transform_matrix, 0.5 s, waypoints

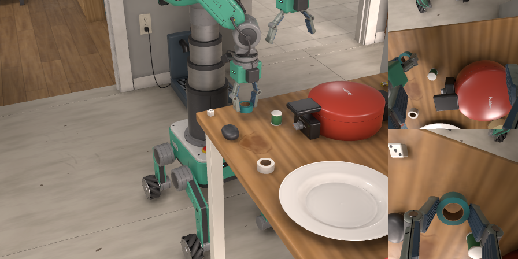R 475 -108 40, -1 0 -100, 2 100 0, 41. L 473 36 208, 0 0 -100, 0 100 0, 116. Camera 1589 -755 750, -78 34 -52, 43 90 -5
right matrix: -1.000 0.016 -0.005 0.475 0.016 1.000 -0.003 -0.108 0.005 -0.003 -1.000 0.040; gripper: 0.041
left matrix: -1.000 0.000 -0.002 0.473 0.000 1.000 0.002 0.036 0.002 0.002 -1.000 0.208; gripper: 0.116

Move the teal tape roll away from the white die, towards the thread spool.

right matrix: -1.000 0.015 0.000 0.476 0.015 1.000 0.001 -0.108 0.000 0.001 -1.000 0.026; gripper: 0.028
left matrix: -1.000 0.000 -0.001 0.473 0.000 1.000 0.001 0.036 0.001 0.001 -1.000 0.208
